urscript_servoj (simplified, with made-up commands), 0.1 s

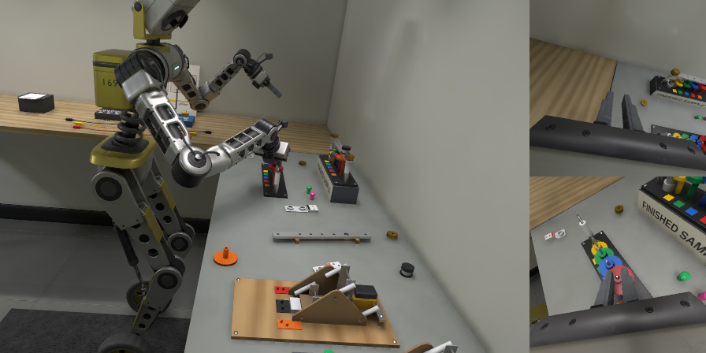R joints 39 34 -51 104 -115 60 -18, 467 -24 81, 27 66 -70, 93 -38 0, 14. L joints 18 47 8 128 -138 90 24, 476 350 253, 79 3 -62, 3 -100 0, 17. Torso joints 411. Base. Camera 347 -1295 535, 6 93 -37, 99 -3 10
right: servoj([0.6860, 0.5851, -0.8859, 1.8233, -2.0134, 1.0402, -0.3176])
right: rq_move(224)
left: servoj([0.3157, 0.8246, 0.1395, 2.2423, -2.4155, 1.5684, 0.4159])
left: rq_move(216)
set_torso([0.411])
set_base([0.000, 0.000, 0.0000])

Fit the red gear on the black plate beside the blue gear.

right: servoj([0.6890, 0.5843, -0.8870, 1.8232, -2.0137, 1.0452, -0.3144])
right: rq_move(200)
